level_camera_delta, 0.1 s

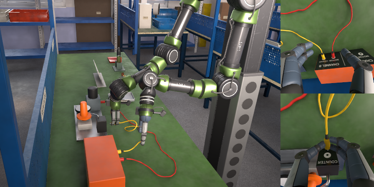R -117 719 1223, -5 100 -2, 29 -1 -96, 8, tips 0 -12 145, 12 13 146, -12 12 146. L 34 619 947, -7 100 0, -1 0 -100, 74, tips 0 46 146, 12 -45 147, -12 -45 147. Base. Camera 1571, 1 41 91, 100 -4 0

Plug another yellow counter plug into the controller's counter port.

R499500500500501500492t500529484i500471483m500469482 L500500500500500500501t500500500i500500500m500500500 B500500500
